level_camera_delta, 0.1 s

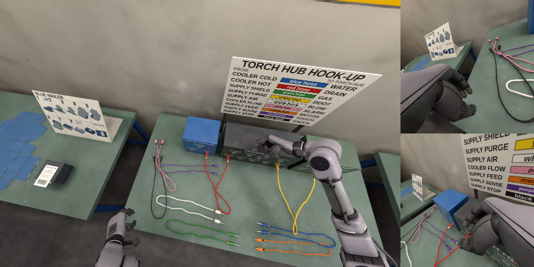R 244 596 197, -63 72 -28, -26 14 95, 23, tips 15 28 124, 22 66 125, 5 66 125, -11 40 66, -27 37 59. L -315 781 -54, 10 99 10, 52 4 -86, 23, tips 15 -28 124, 22 -66 125, 5 -66 125, -11 -40 66, -27 -38 59. Base. Head 0 64. Camera 874, 0 90 44, 100 0 0

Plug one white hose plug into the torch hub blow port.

R501500499500500500499t500500500i500500500m500500500r500500500l500500500 L501500499500500500501t500500500i500500500m500500500r500500499l500500500 B492484469
